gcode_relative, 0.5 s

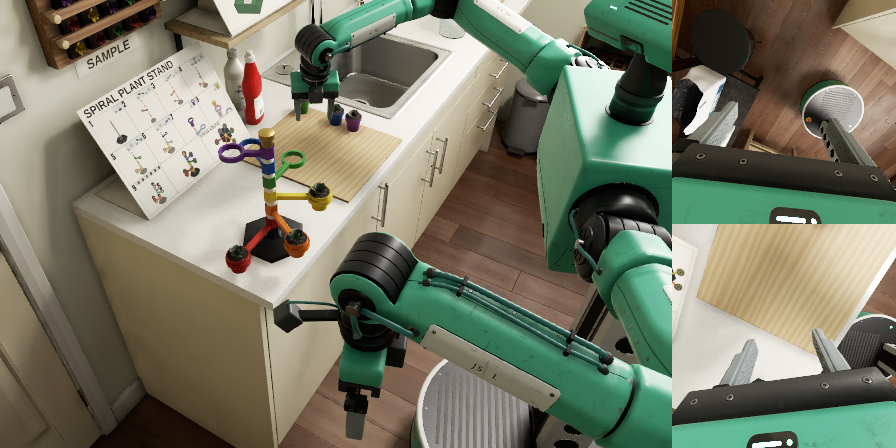R 669 -262 198, 6 -20 -98, -96 -29 0, 68. L 435 547 335, 0 0 -100, 0 -100 0, 110. Base. Camera 415 933 979, 11 -72 -69, -98 -18 3

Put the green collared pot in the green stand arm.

T1 G91 G1 X47.2 Y-128.7 Z-36.2 A-10.7 B-3.3 C4.8 S67.7
